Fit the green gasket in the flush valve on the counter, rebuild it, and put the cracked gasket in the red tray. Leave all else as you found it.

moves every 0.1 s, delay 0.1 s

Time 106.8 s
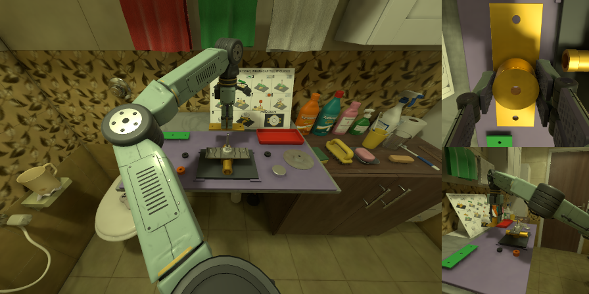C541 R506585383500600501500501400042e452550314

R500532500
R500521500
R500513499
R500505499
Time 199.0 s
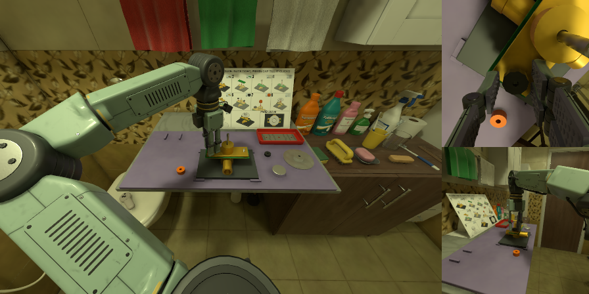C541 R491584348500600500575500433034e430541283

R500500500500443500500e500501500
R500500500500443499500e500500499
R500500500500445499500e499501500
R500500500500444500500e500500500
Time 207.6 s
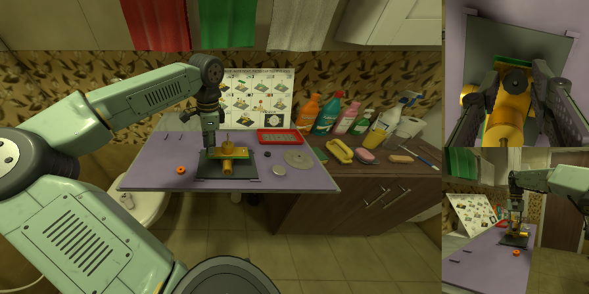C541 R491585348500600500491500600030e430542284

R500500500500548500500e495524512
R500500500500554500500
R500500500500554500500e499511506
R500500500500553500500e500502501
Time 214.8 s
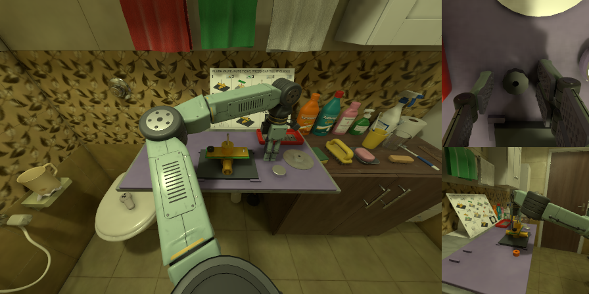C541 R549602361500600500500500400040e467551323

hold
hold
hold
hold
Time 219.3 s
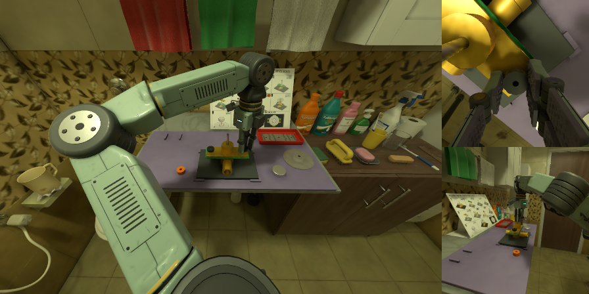C541 R521584348500600500578500562025e445544304

R499501501500557500500
R500501501500558500500e500513507
R500501501500557500500e500502501
R500501501500557500500e499502500
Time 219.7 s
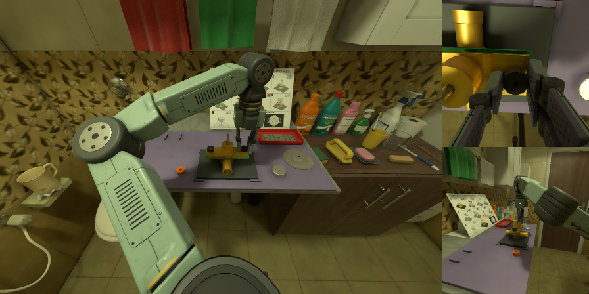C541 R521584348500600500598500482025e445549307

R500501501500558500500e499499499
R500501501501557500500e499502500
R500501501501557500500e499500499
R500501501500558500500e500500500
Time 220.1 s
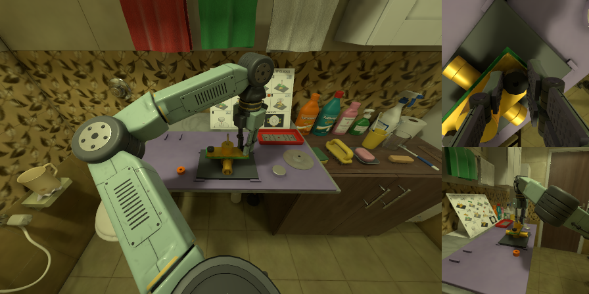C541 R521584348500600500550500413025e445549307

R500501501501557500500e500500500
R500501501501557500500e500499499
R500501501501557500500e501501501
R500501500501556500500e500498499
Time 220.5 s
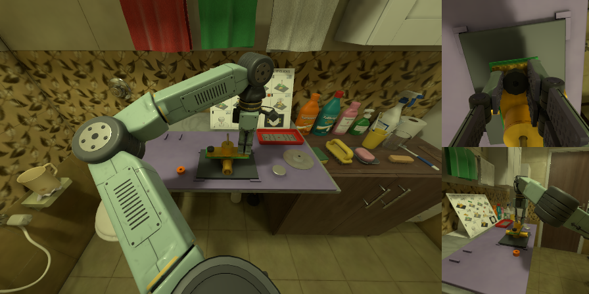C541 R521584348500600500466500406025e445549307

R500501500501557500500e500504502
R500501500501558500500e501501501
R500501500501558500500e501501501
R500501500501557500500e500499499
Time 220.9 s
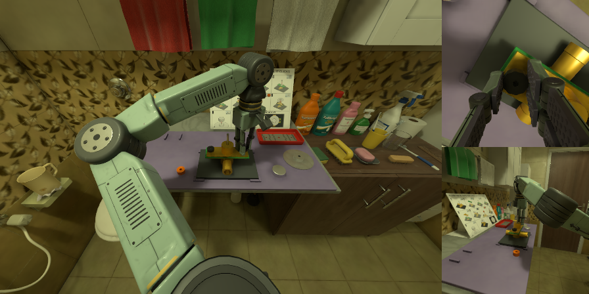C541 R521584348500600500406500466025e445550308

R500501500500557500500e500498499
R500501500500557500500e499501500
R500501500501558500500
R500501500501553500500
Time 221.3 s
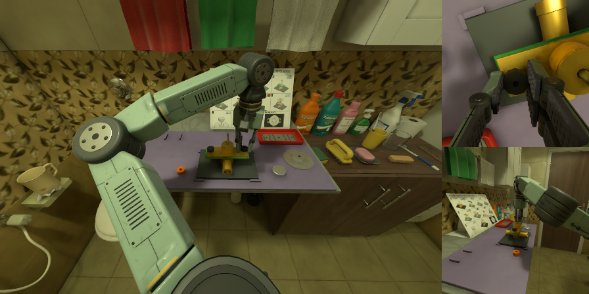C541 R521584348500600500413500549025e445552309

R500501500500533500500
R500501500500511500500
hold
hold
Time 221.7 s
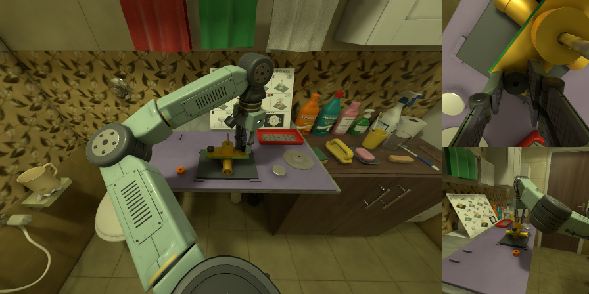C541 R521584348500600500440500580025e445556311

R500500500500488500510e499492496
R500500501500474500500
R500499500500459500500
R500499500500449500500
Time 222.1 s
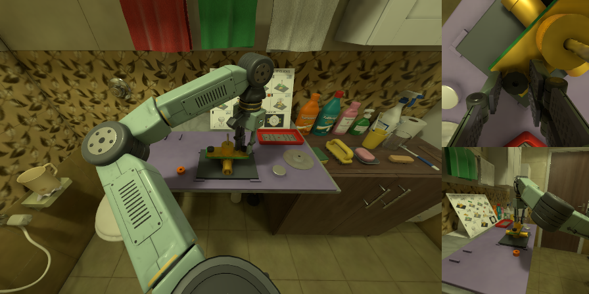C541 R521584348500600500421500561035e445551308

R500500500500445500500
R499500500500444500500e500475485
R500500500500444499500e500481488
R500499500500443499500e500491494
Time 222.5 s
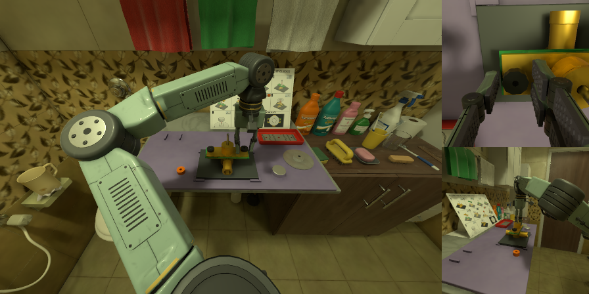C541 R521584348499600500402500481035e445541303

R500500500500444499500e500501501
R500500500500443500500e499501500
R500500500499443500500e500500500
R500500500500444500500e500503502
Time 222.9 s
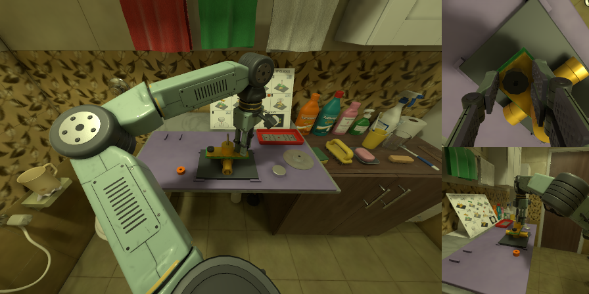C541 R521584348500600500450500413035e445541303

R500500500500444500500e500500500
R500500500500444499500e500499499
R500500500500444499500e499500499
R500500500500443500500e500498499
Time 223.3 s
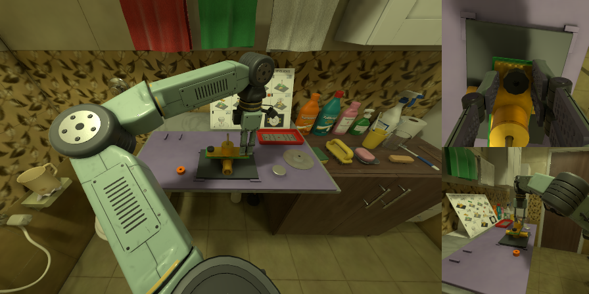C541 R521584348500600500533500406035e445541303

R500500500500444500500e500501501
R500500500500444500500e500500500
R500500500499444500500e500499499
R500500500500444500500e500503502
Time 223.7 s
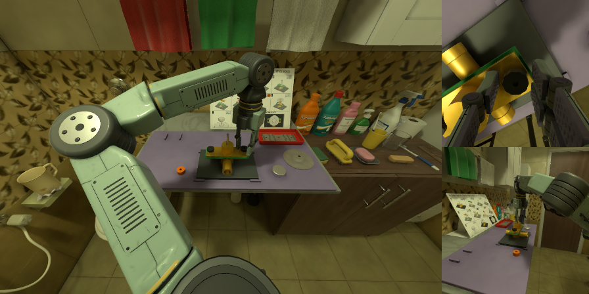C541 R521584348500600500593500464035e445541302

R500500500500444500500e499501500
R500500500500443499500e499499499
R500500500500443499500e499503501
R500500500500444500500e500499499
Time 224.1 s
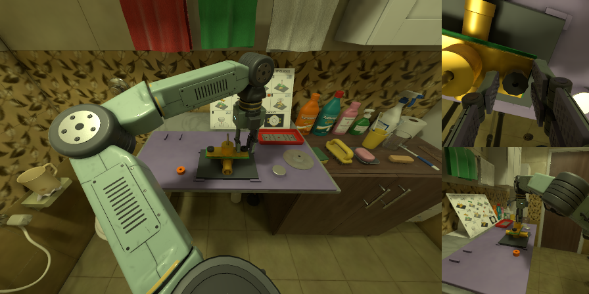C541 R521584348500600500588499547035e445542303

R500500500499444500500e501499500
R500500500499445500500e501495497
R500500500500443500500e500497498
R500500500500448500500e500494496
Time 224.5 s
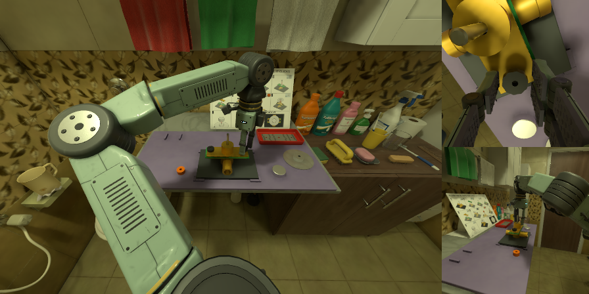C541 R521584348500600500523500597035e445540302

R500500500500467499500
R500500500500489500500
hold
hold
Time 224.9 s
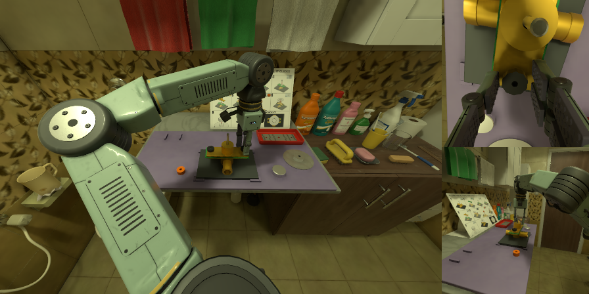C541 R521584348500600500482500598035e445538301

R500500500500512500475
R500500499500526500500
R500500499500540500500
R500500500500551500500e498525514
